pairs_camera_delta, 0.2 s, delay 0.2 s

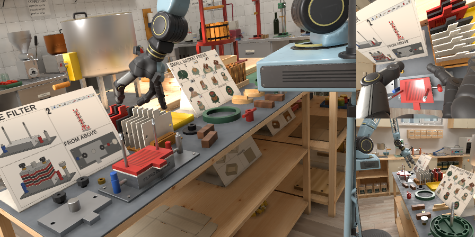R -157 -63 1066, -48 73 49, 75 4 66, 57, tips 0 -41 176, 30 124 157, 0 39 178, -30 120 161. Base. Camera 472, -13 -94 -30

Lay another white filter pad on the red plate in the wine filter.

position x=+19 y=-14 z=+54 rotation rx=-12.9 ry=+0.1 rz=-16.3 grip=+1 thumb thumb_x=+0 thumb_y=+0 thumb_z=+0 index index_x=+0 index_y=+0 index_z=+0 middle middle_x=+0 middle_y=+1 middle_z=+0 ring ring_x=+0 ring_y=+3 ring_z=-3 | base forward=+0 left=+0 turn_left=+0.0
